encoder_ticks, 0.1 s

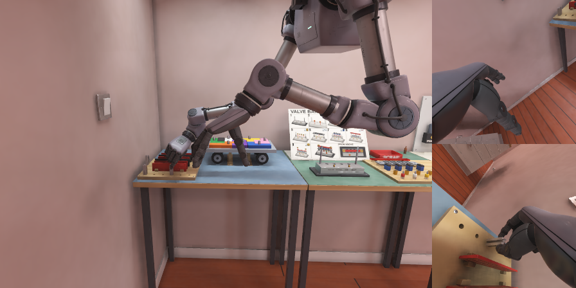R joints 19 2 61 51 -52 -109, 576 -178 44, 50 0 -87, 22 97 13, 3, tips 14 32 124, 21 58 125, 5 43 71, -11 40 63, -27 38 57. L joints -22 7 134 1 -76 0, 340 301 222, -1 9 -100, -100 4 2, 96, tips 15 12 123, 26 -105 124, 5 -106 125, -16 -106 122, -40 -102 103. Torso joints 649. Base. Camera 324 891 415, 5 -97 -24, -100 -5 0
2262,2073,2739,2633,1462,813,3,14,32,124,21,58,125,5,43,71,-11,40,63,-27,38,57,1795,2123,3575,2056,1185,2051,96,15,12,123,26,-105,124,5,-106,125,-16,-106,122,-40,-102,103,649,0,0,2048

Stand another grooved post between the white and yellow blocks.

2262,2073,2739,2633,1462,814,0,16,41,122,20,49,123,5,43,67,-11,40,59,-27,38,55,1795,2122,3575,2056,1185,2051,96,15,12,123,26,-105,124,5,-106,125,-16,-106,122,-40,-102,103,649,0,0,2048
